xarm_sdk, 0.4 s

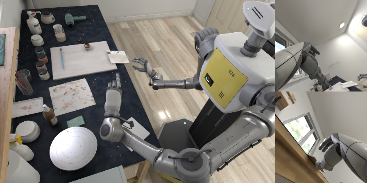R 331 -566 -6, 80 -59 0, 0 0 100, 45, tips 14 21 134, 25 81 135, 7 82 135, -11 82 131. L 583 -149 263, -30 -88 -37, 9 36 -93, 73, tips 9 10 133, 16 -111 135, 6 -47 80, -11 -43 72. Camera 744 410 927, -28 -58 -76, -94 34 9
right.set_servo_cartesian([331.3, -565.8, -6.3, 90.3, 0.1, 53.5])
right.set_gripper_position(366)
right.move_thumb(13.7, 20.6, 133.8)
right.move_index(24.8, 81.3, 135.3)
right.move_middle(6.7, 81.7, 135.3)
right.move_ring(-11.2, 82.2, 131.3)
left.set_servo_cartesian([583.1, -149.1, 263.5, -112.0, -1.7, 162.0])
left.set_gripper_position(597)
left.move_thumb(8.7, 10.1, 133.0)
left.move_index(16.3, -110.8, 134.7)
left.move_middle(6.4, -47.0, 80.5)
left.move_ring(-11.0, -43.2, 71.8)

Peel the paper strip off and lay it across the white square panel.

right.set_servo_cartesian([341.5, -570.1, -3.8, 90.3, 0.1, 53.5])
right.set_gripper_position(287)
right.move_thumb(14.7, 24.6, 133.8)
right.move_index(24.7, 76.3, 135.3)
right.move_middle(6.7, 76.7, 135.3)
right.move_ring(-11.2, 76.3, 131.3)
left.set_servo_cartesian([583.3, -149.4, 263.4, -112.0, -1.7, 161.9])
left.set_gripper_position(596)
left.move_thumb(8.8, 9.9, 133.1)
left.move_index(16.2, -112.5, 134.5)
left.move_middle(6.3, -46.8, 80.5)
left.move_ring(-11.0, -43.2, 71.7)
